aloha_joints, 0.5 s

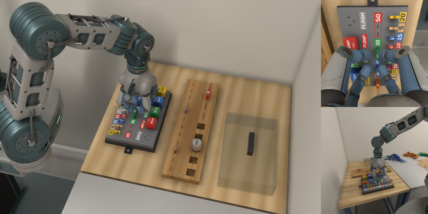R joints 35 -86 16 111 -2 53 -82, 411 186 880, -3 0 -100, -70 71 2, 29, tips 0 -24 157, 24 0 157, 0 24 157, -24 0 157. Torso joints 535. Base. Camera 675 -619 1833, -15 64 -75, 97 24 1
[0.608, -1.500, 0.286, 1.944, -0.039, 0.926, -1.429, 0.18, 0.000, -0.024, 0.157, 0.024, 0.000, 0.157, 0.000, 0.024, 0.157, -0.024, 0.000, 0.157, 0.535, 0.000, 0.000, 0.000]

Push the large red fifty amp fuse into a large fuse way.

[0.311, -1.105, 0.618, 1.426, -0.018, 1.102, -1.543, 0.18, 0.000, -0.024, 0.157, 0.025, 0.000, 0.158, 0.000, 0.024, 0.157, -0.024, 0.000, 0.157, 0.535, 0.000, 0.000, 0.000]
